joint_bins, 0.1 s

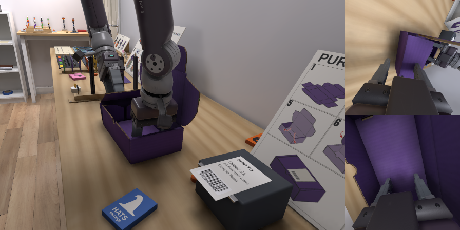R joints -3 69 -8 106 47 17 -133, 455 -116 17, 0 22 -98, 100 0 0, 60. L joints 7 41 39 88 75 43 -73, 422 87 74, 5 -66 -75, 7 -74 66, 66. Torso joints 816. Base. Camera 267 -589 318, 42 81 -40, 90 -44 6

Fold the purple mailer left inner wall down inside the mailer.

128 128 128 128 128 128 128 162 123 128 129 127 132 127 129 165 128 128 128 128
